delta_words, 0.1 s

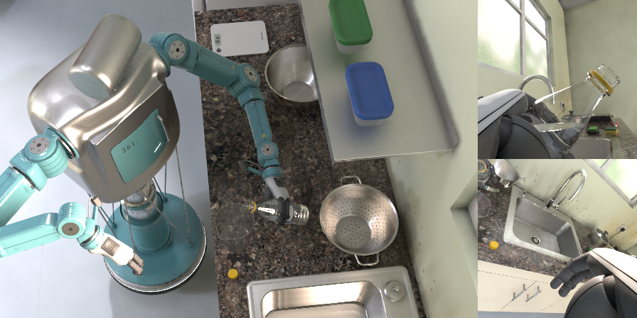R -316 1473 537, 1 100 0, 88 0 -48, 56, tips 15 11 124, 24 82 125, 6 82 125. L 83 1600 709, -23 52 -82, -60 59 54, 24, tips 16 -32 122, 21 -79 125, 4 -63 123. Camera 2658, -1 86 50, 100 1 0

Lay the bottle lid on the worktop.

R right 0 tipaway 0 close 1t500500500i500500500m500500500 L left 1 up 1 tipaway 1 tipright 3 close 15t501486496i500505500m500503499
